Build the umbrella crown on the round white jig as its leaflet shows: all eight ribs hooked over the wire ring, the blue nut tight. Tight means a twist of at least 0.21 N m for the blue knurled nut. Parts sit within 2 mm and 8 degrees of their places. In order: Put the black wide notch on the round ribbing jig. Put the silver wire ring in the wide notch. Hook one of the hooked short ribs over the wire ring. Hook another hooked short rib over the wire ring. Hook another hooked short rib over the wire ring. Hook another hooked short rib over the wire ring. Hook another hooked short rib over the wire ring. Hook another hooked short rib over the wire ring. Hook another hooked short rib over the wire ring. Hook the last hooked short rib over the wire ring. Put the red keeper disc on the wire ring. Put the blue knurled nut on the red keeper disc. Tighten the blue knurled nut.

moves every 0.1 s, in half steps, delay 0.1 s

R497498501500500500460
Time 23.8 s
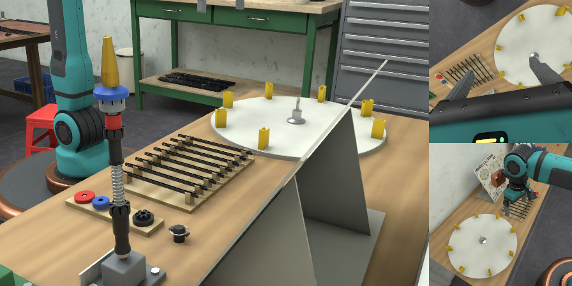C522 R502526518500600500573500568110

R494504489500502500460
R488512468500504500460
R480526433500514500470
R471540401500530500500
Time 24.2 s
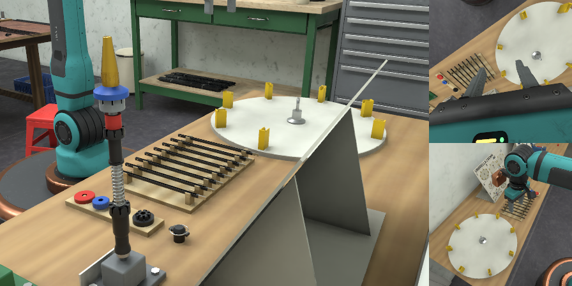C522 R501527515500600500574500567050

R465550376500552500500
R462556363500568500500
R460556360498578499500
R458558359497582501500
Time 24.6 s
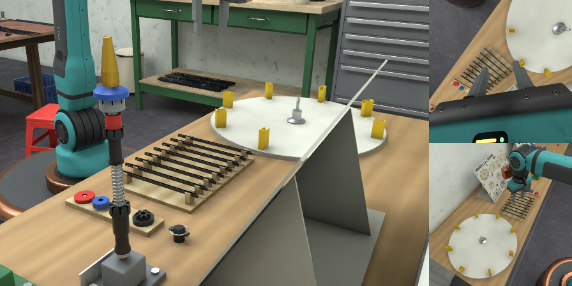C522 R495537492500600501592499539048

R458556359497582501500
R460558360499582502500
R460558358497582501500
R460558358497582501500
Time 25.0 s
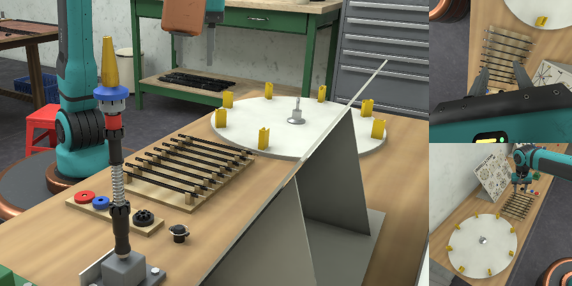C522 R488547467500600501599500488048

R460556358497582501500
R462556359499582502500
R461560361499582502500
R463564361497582501500
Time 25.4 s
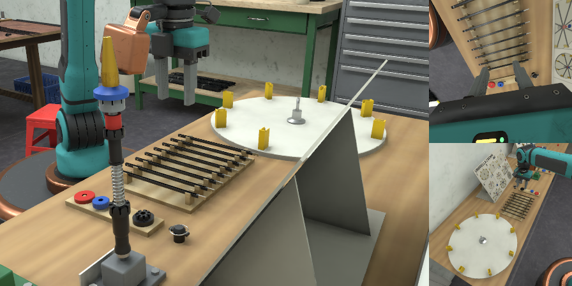C522 R481558441500600501580500440048

R463570366497576501500
R463578370497568501500
R467586385499548502500
R475592407499528502500
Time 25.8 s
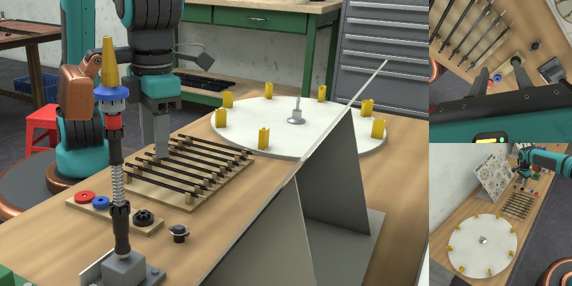C522 R474572416500600500545500411048

R484584440
R491568467
R496540489
R499518497498500499500
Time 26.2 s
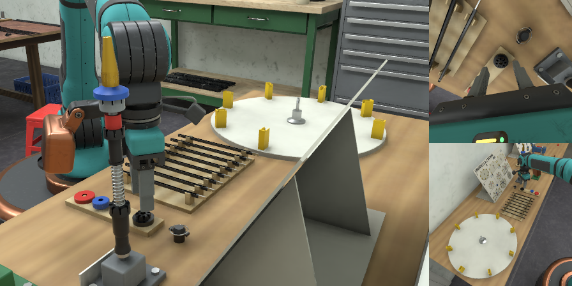C522 R471587405499600501538501407048

R501502503
hold
R501496503
hold
hold
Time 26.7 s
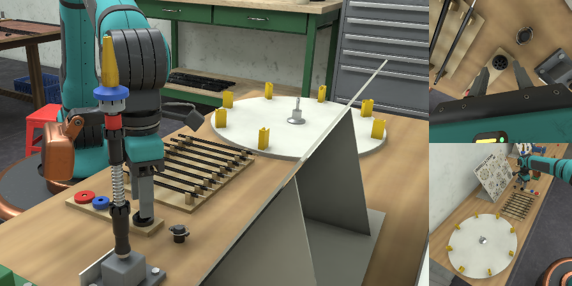C522 R471588405500600500538500407048

hold
R500494504
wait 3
R501500503
R501514503
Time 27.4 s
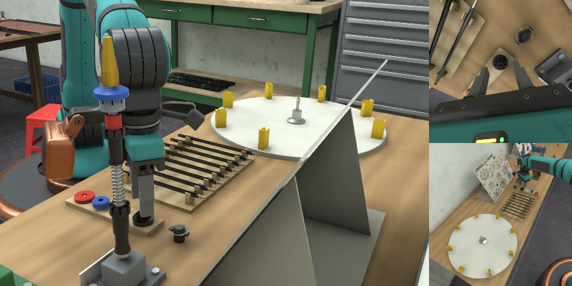C522 R471588405500600500538500407048

R501530503
R501534503
R501526503500500500495
R498512504
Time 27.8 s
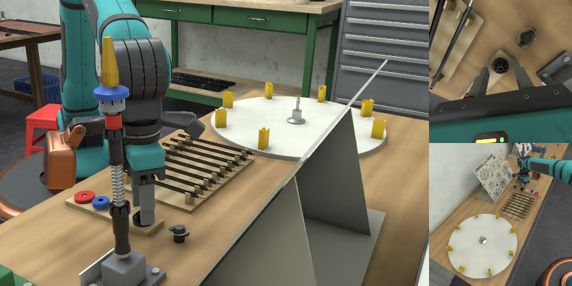C522 R471593405500600500538500407048

R498504504500500500495
hold
R501498503498500499495
hold
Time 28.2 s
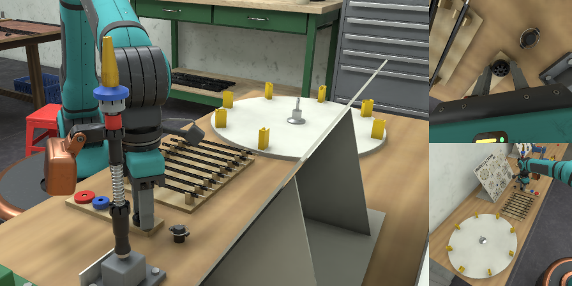C522 R471595405500600500538500407038

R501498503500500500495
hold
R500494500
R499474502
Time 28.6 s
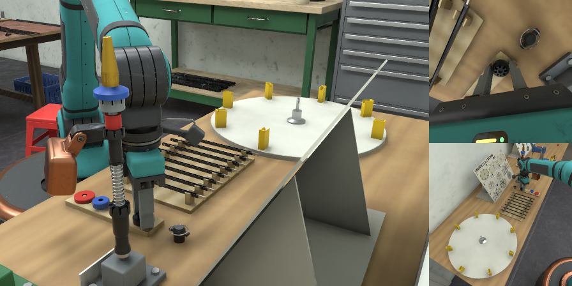C522 R471595405500600500538500407034

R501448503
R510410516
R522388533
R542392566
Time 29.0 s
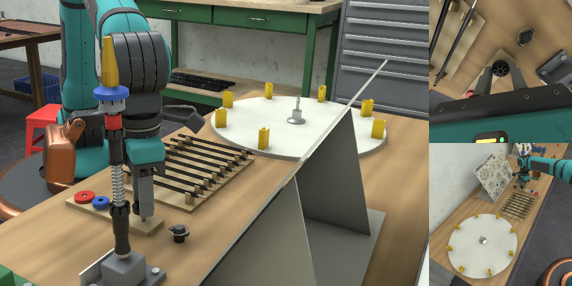C522 R472587406500600500538500407035

R562416595
R579450619500500500500
R587474627
R587492631
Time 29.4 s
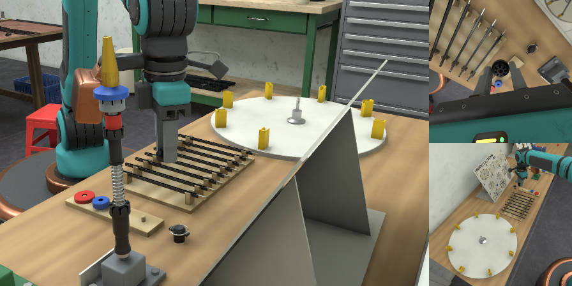C522 R482571420500600500537500407034

R587496631
R587498631
R589498632
R589498632
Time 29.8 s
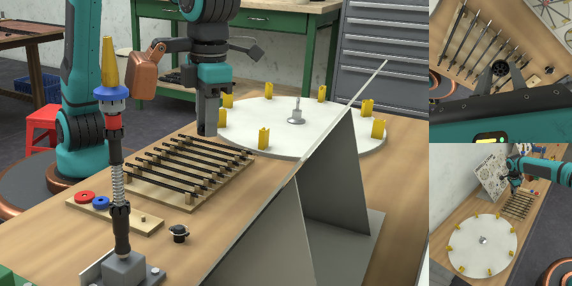C522 R497570444499600499537500407034

R589498632
R589498630
R588500629
R588500629
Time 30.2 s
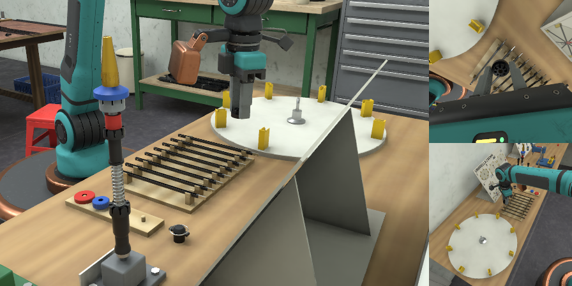C522 R514570467499600499537500407034

R587498631
R589498632
R589500632
R587502631
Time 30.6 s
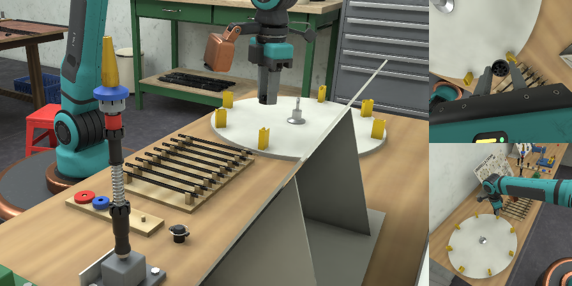C522 R530570491499600499537499407034

R586504628
R579510619
R571520604
R548528571
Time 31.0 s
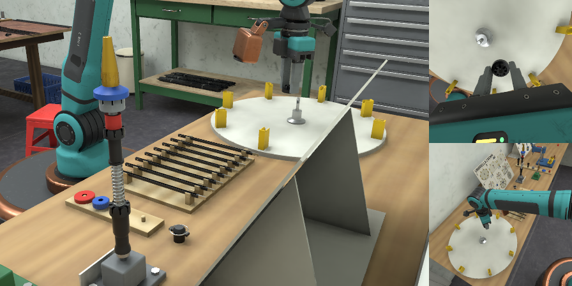C522 R546571514499600499537499407034

R527532541
R509522518
hold
R499500502
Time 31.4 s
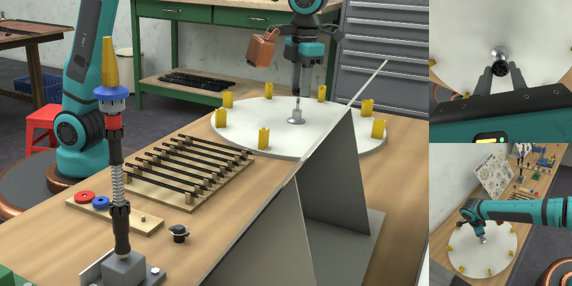C522 R553576524500600500537500407034

hold
hold
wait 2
R495496497
hold
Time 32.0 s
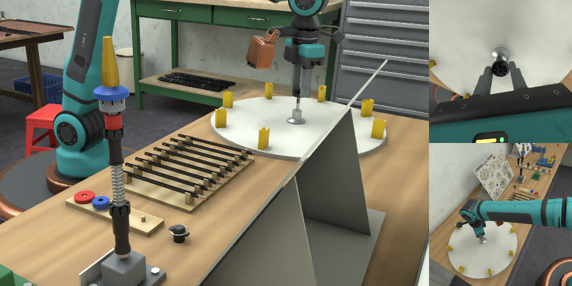C522 R553577524500600500537500407034

hold
R498498499
hold
hold
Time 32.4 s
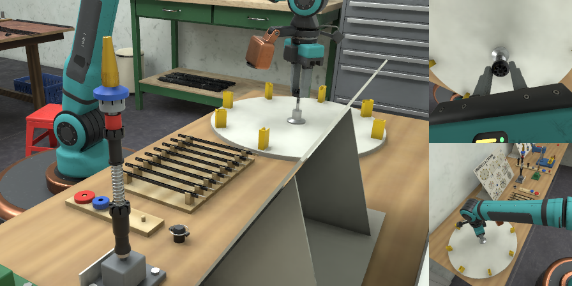C522 R552577524500600500537500407034

R497502501
R497508501
R497514501
R498516499
R498524499
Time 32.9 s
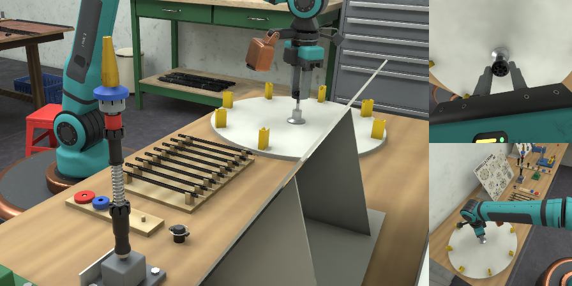C522 R552578524500600500537500407034

R497532501
R497536501500502500500
R497530501
R498518499500502500504
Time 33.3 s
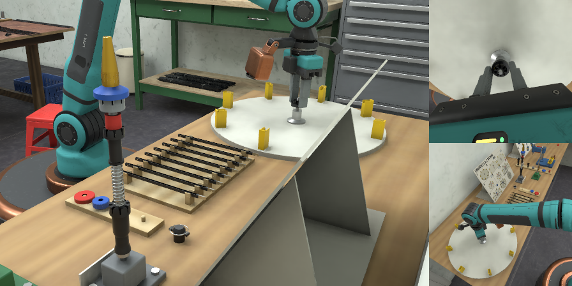C522 R552584524500600500537500407034

R497506501500500500500
hold
hold
hold
hold
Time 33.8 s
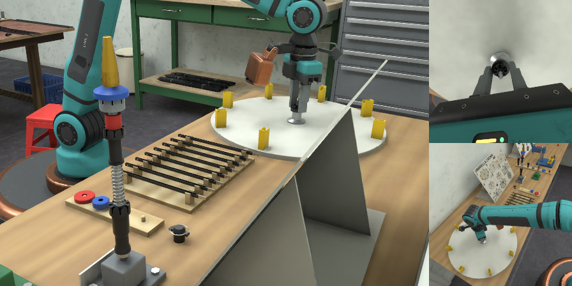C522 R552587524500600500537500407034

R498498499500500500514
hold
hold
hold
R497484501
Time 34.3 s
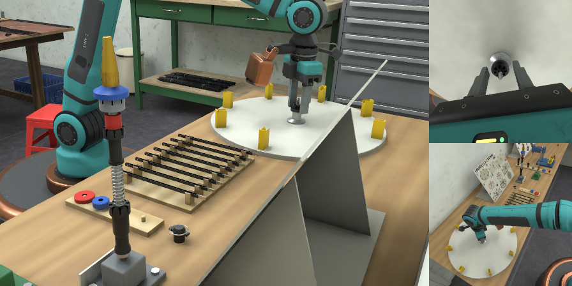C522 R553587524499600500537500407048

R497464501
R489442482
R471430449500502500500
R452438409500506500495
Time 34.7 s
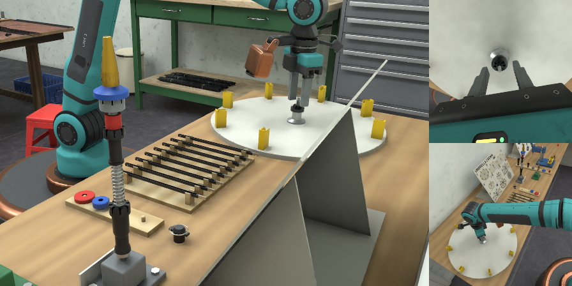C522 R552580522500600500537500407048

R437460384500512500500
R429484368500514500500
R427494364500516500500
R426498361498518499500
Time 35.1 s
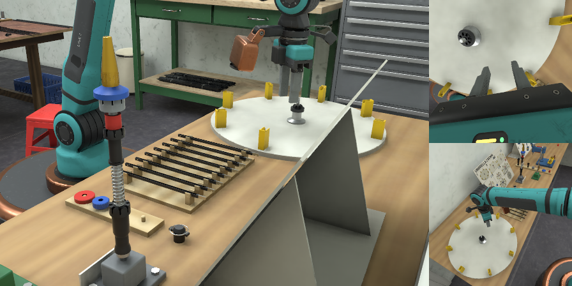C522 R541574501500600501530501405043

R426498361498518499500
R426500361497518501500
R427500362499518502500
R427498362499518502500
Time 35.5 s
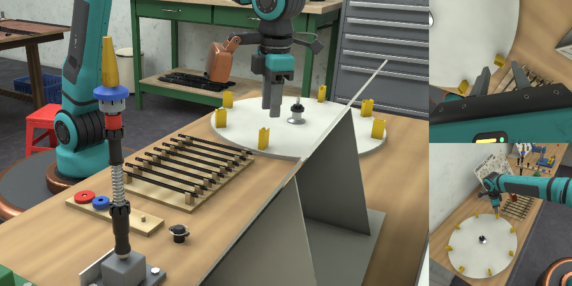C522 R528574476500600500519500402043

R426498361498518499500
R426498361498518499500
R427498362497518501500
R427500362499518502500
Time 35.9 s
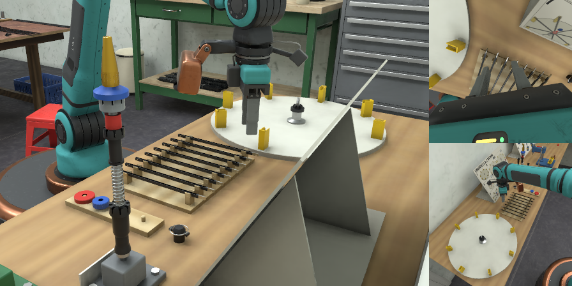C522 R514573451501600501508501400043

R428500361497518501500
R427500362497518501500
R427498362497518501500
R429502363500514500500
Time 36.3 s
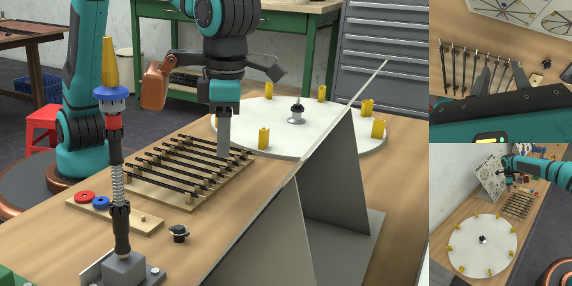C522 R501574426500600500497500400043

R429510363500512500500
R436530377
R448554403
R468566441
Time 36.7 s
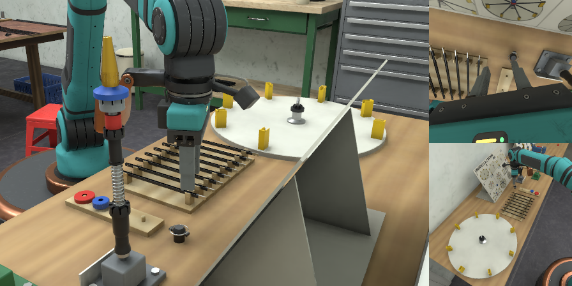C522 R489577402500600501490501400043

R486562474
R496542494
R499518502
R499504502
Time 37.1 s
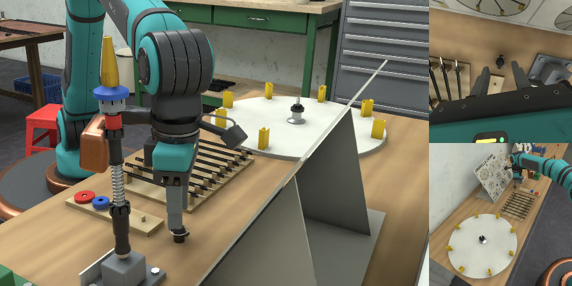C522 R486588396500600501490501400043

hold
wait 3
R502496505
R504496506
hold
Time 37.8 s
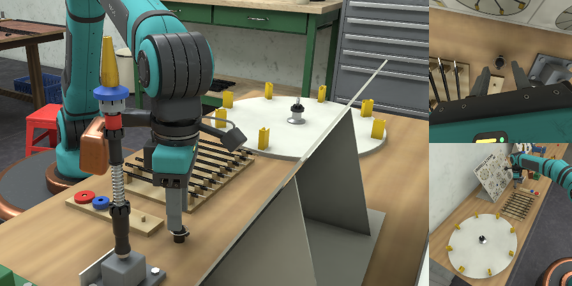C522 R486588396500600500490500400043

hold
hold
R499508502
R499520502
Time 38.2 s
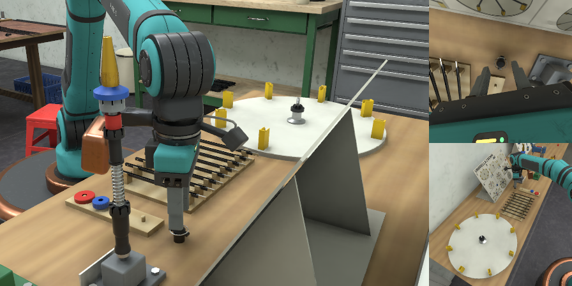C522 R486588396500600500490500400043

R499528502
R499524502
R499514502
R501506503500500500497
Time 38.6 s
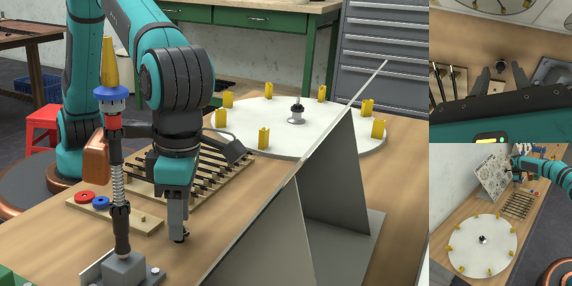C522 R486593396500600500490500400043

R501500503
R501498503500500500497
R499496502498500499497
R499496502498500499497
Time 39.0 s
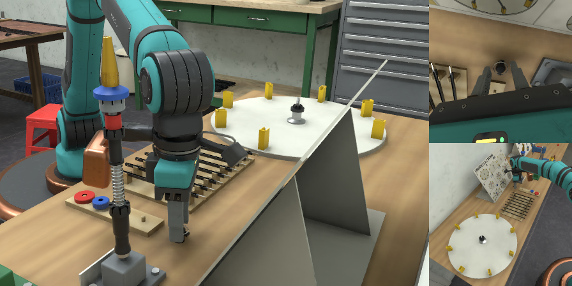C522 R486594396500600501490501400037

R499496502500500500497
R501498503499500502497
R501498503499500502497
R501496503500500500497
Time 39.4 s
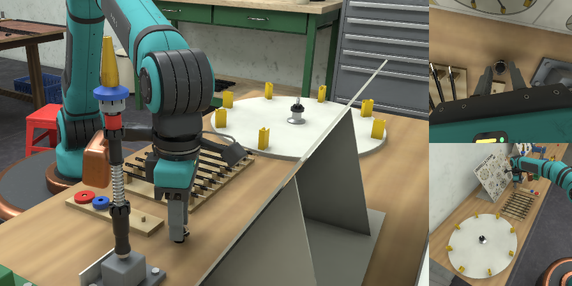C522 R486594396500600500490500400031

R499496502500500500497
R499496502500500500497
R501498503500500500497
hold
R499498502500500500497
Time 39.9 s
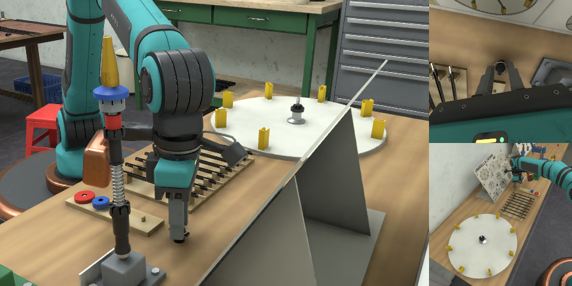C522 R486594396500600500490500400028

R499492502
R499474502
R502446505
R510410522
R521388545
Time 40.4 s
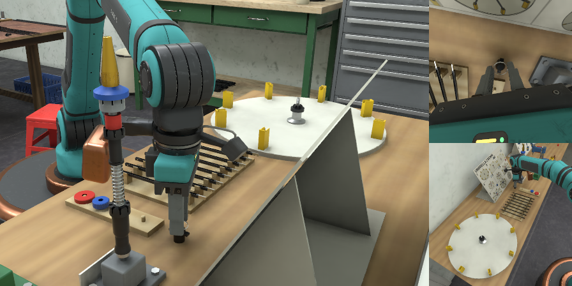C522 R486590396500600500490500400028

R542396581
R557424610
R569458631
R571480641
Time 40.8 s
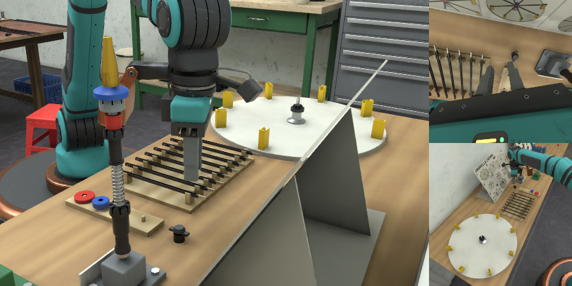C522 R493573408500600500490500400028

R572492644
R574496645
R574498645
R574498645
